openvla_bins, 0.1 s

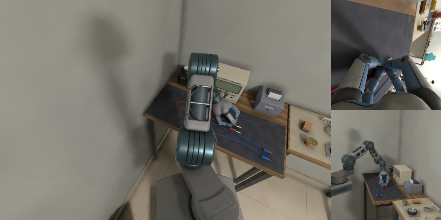R 374 69 819, 63 74 24, -3 34 -94, 9, tips 0 -18 156, 9 0 153, 0 10 153, -18 0 156. Base. Camera 1513, 0 -61 -79

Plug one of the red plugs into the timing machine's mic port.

128 128 127 128 128 128 0 128 128 128 128 128 128 128 128 128 128 128 128 128 128 128
